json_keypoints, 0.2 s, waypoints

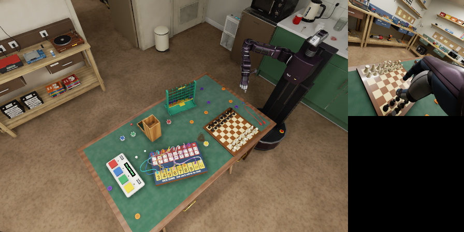R 503 -158 271, 7 33 -94, 82 51 23, 12, tips 13 22 105, 13 57 105, 5 36 62, -8 33 56, -18 33 50. Base. Camera 1661 387 1472, -35 -47 -81, -80 60 0
{"arm": {"points": [494.9, -197.0, 384.7, 489.7, -166.1, 267.7, 515.8, -149.8, 275.2], "thumb": [12.8, 22.2, 104.5], "index": [12.8, 56.9, 105.3], "middle": [5.4, 36.2, 62.3], "ring": [-8.3, 33.4, 55.6], "little": [-18.0, 33.0, 50.0]}, "base": [0.0, 0.0, 0.000]}

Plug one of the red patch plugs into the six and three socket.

{"arm": {"points": [464.7, -155.7, 341.3, 477.2, -124.4, 225.1, 492.5, -99.9, 237.6], "thumb": [13.6, 22.1, 103.8], "index": [12.7, 56.6, 105.3], "middle": [5.4, 36.2, 62.5], "little": [-17.4, 33.1, 49.6]}, "base": [-0.1, 0.1, 0.000]}
